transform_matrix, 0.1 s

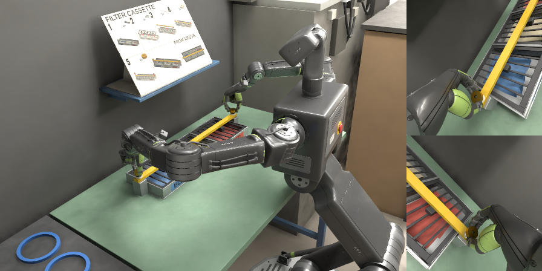R 476 -317 100, 1 1 -100, 99 12 1, 23, tips 15 28 124, 24 65 125, 6 67 126, -10 43 56, -22 42 51. L 547 302 102, 0 1 -100, -79 61 1, 22, tips 16 -28 124, 23 -65 125, 6 -66 124, -10 -43 55, -22 -42 51. Base. Camera -327 1231 915, 47 -74 -48, -86 -51 -5
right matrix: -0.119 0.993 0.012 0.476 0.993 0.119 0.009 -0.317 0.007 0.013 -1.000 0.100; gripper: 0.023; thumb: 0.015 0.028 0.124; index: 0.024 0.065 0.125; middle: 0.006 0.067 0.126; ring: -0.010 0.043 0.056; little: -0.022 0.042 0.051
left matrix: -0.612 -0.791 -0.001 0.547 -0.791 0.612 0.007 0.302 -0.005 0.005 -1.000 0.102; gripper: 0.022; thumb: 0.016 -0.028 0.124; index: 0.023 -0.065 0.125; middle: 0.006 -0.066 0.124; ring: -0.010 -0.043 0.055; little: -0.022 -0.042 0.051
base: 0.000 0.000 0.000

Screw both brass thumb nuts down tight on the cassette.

right matrix: 0.039 0.999 0.012 0.476 0.999 -0.039 0.006 -0.318 0.007 0.012 -1.000 0.101; gripper: 0.008; thumb: 0.016 0.044 0.120; index: 0.023 0.058 0.123; middle: 0.006 0.057 0.122; ring: -0.011 0.042 0.056; little: -0.021 0.041 0.051
left matrix: -0.722 -0.692 -0.002 0.548 -0.692 0.722 0.008 0.302 -0.004 0.007 -1.000 0.101; gripper: 0.008; thumb: 0.016 -0.052 0.115; index: 0.022 -0.054 0.121; middle: 0.006 -0.056 0.120; ring: -0.010 -0.042 0.056; little: -0.021 -0.041 0.051
